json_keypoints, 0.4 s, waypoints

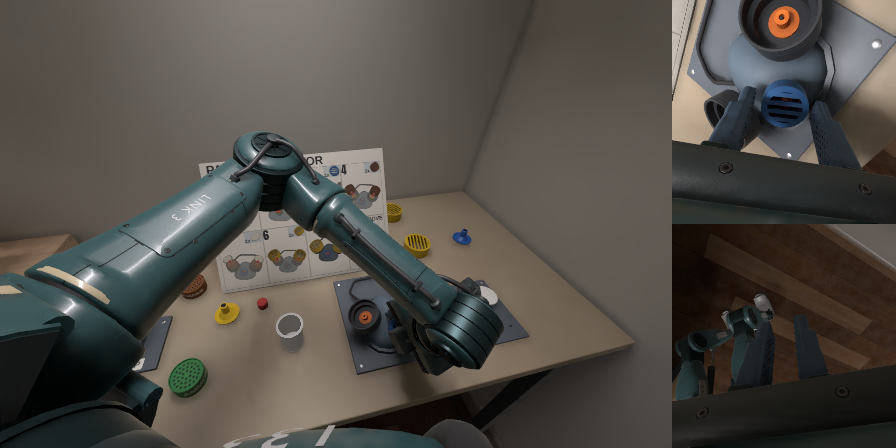R 290 -402 1004, -1 -2 -100, -24 -97 2, 19. L 386 23 907, 41 28 -87, -52 -70 -48, 50. Base. Head 23 38. Camera 108 34 1352, 72 31 -62, 39 -92 0
{"right": {"points": [291.6, -399.6, 1123.8, 295.0, -382.7, 1003.5, 285.6, -420.5, 1004.2]}, "left": {"points": [336.2, -10.3, 1010.7, 367.4, -1.3, 890.0, 404.3, 48.2, 923.7]}, "base": [0.0, 0.0, 0.000], "head": [0.401, 0.672]}

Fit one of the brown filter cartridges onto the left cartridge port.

{"right": {"points": [291.6, -399.7, 1123.7, 295.0, -382.8, 1003.3, 285.6, -420.6, 1004.1]}, "left": {"points": [328.9, -14.1, 1025.1, 360.2, -5.0, 904.4, 397.0, 44.4, 938.1]}, "base": [0.2, 0.0, 0.000]}
